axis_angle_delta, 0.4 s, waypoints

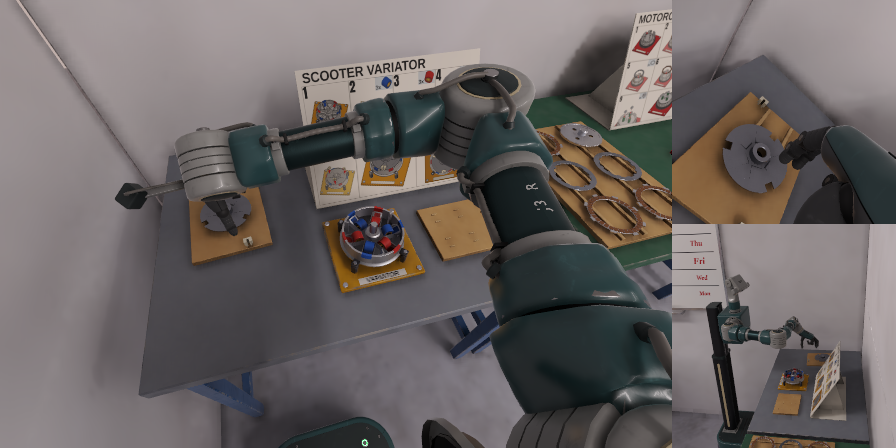R 529 88 126, 2 1 -100, 99 17 2, 81, tips 15 0 124, 24 95 125, 6 98 125, -10 40 66, -22 39 59. Base. Camera 126 -21 560, 59 -15 -80, -25 -97 0

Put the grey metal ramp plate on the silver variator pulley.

position: 7.1 2.3 -2.6; rotation: 0.02 0.05 -1.00 21.9; gripper: 4.7; thumb: 0.0 1.7 0.0; index: 0.0 -1.9 0.0; middle: 0.0 -2.0 0.0; ring: 0.0 0.0 0.0; little: 0.0 0.0 0.0
base: 0.0 0.0 0.0
